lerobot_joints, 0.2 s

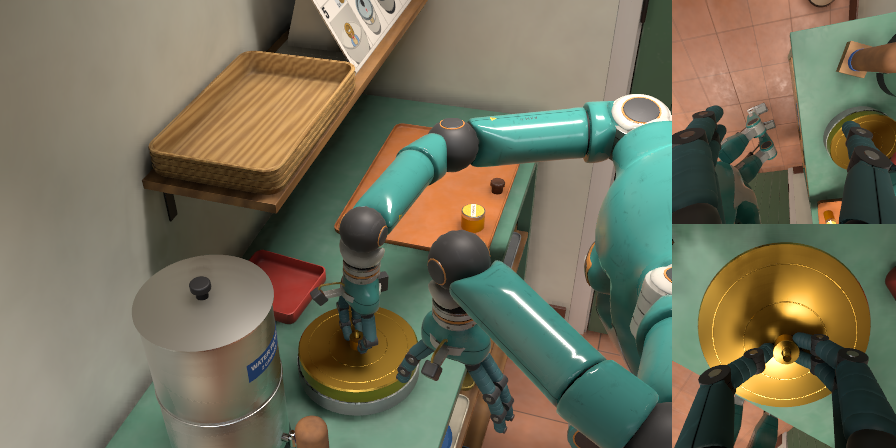R joints 119 20 -71 66 -96 91 -49, 550 104 79, 7 1 -100, 51 -86 3, 19, tips 0 -18 145, 12 18 146, -12 18 146. L joints 126 108 -73 124 -65 99 24, 384 337 227, 0 0 -100, 92 -40 0, 126, tips 0 75 145, 12 -74 147, -12 -74 147. Torso joints 344. Camera 371 1083 1087, 16 -78 -61, -99 -16 -6
{"right_j1.pos": 119.1, "right_j2.pos": 19.7, "right_j3.pos": -71.4, "right_j4.pos": 66.1, "right_j5.pos": -96.2, "right_j6.pos": 91.1, "right_j7.pos": -48.8, "right_grip.pos": 15, "right_thumb_x.pos": 0.0, "right_thumb_y.pos": -17.9, "right_thumb_z.pos": 144.7, "right_index_x.pos": 11.5, "right_index_y.pos": 17.5, "right_index_z.pos": 145.8, "right_middle_x.pos": -11.5, "right_middle_y.pos": 18.2, "right_middle_z.pos": 146.1, "left_j1.pos": 126.4, "left_j2.pos": 107.6, "left_j3.pos": -72.9, "left_j4.pos": 124.2, "left_j5.pos": -64.8, "left_j6.pos": 99.3, "left_j7.pos": 23.8, "left_grip.pos": 100, "left_thumb_x.pos": 0.0, "left_thumb_y.pos": 75.1, "left_thumb_z.pos": 145.4, "left_index_x.pos": 11.5, "left_index_y.pos": -74.0, "left_index_z.pos": 146.6, "left_middle_x.pos": -11.5, "left_middle_y.pos": -74.0, "left_middle_z.pos": 146.6, "t1.pos": 344.0}

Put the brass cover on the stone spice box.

{"right_j1.pos": 119.5, "right_j2.pos": 20.2, "right_j3.pos": -71.1, "right_j4.pos": 66.9, "right_j5.pos": -95.8, "right_j6.pos": 91.7, "right_j7.pos": -48.4, "right_grip.pos": 18, "right_thumb_x.pos": 0.0, "right_thumb_y.pos": -20.4, "right_thumb_z.pos": 144.7, "right_index_x.pos": 11.5, "right_index_y.pos": 20.5, "right_index_z.pos": 145.8, "right_middle_x.pos": -11.5, "right_middle_y.pos": 21.1, "right_middle_z.pos": 146.0, "left_j1.pos": 126.4, "left_j2.pos": 107.6, "left_j3.pos": -72.9, "left_j4.pos": 124.3, "left_j5.pos": -64.8, "left_j6.pos": 99.4, "left_j7.pos": 23.9, "left_grip.pos": 100, "left_thumb_x.pos": 0.0, "left_thumb_y.pos": 75.1, "left_thumb_z.pos": 145.4, "left_index_x.pos": 11.5, "left_index_y.pos": -74.0, "left_index_z.pos": 146.6, "left_middle_x.pos": -11.5, "left_middle_y.pos": -74.0, "left_middle_z.pos": 146.6, "t1.pos": 343.9}
